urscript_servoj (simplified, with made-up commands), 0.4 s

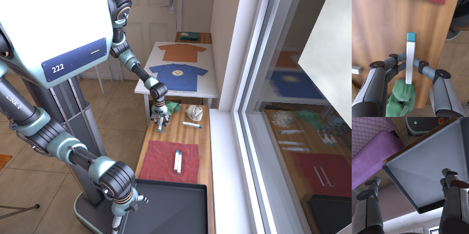R joints -1 -11 99 -11 -98 -92, 411 -180 142, 0 0 -100, 0 100 0, 126, tips 0 -75 146, 12 74 147, -12 74 147. L joints -41 23 104 20 -63 33, 168 346 33, 0 0 -100, -89 -45 0, 12, tips 0 14 145, 12 -15 147, -12 -15 147. Torso joints 851. Base. Camera 687 -346 846, -38 64 -66, 85 52 1
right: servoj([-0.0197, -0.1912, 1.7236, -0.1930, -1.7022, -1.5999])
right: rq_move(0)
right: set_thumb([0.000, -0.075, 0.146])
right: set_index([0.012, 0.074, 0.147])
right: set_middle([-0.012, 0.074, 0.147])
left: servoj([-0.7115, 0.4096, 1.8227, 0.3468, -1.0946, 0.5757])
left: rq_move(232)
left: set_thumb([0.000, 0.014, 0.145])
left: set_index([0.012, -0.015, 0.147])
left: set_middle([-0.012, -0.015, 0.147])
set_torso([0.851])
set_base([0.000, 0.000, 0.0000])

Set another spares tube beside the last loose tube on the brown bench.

left: servoj([-0.6974, 0.4321, 1.8637, 0.3620, -1.1454, 0.6638])
left: rq_move(255)
left: set_thumb([0.000, 0.005, 0.141])
left: set_index([0.012, -0.008, 0.144])
left: set_middle([-0.012, -0.008, 0.144])
set_base([0.000, 0.000, 0.0001])
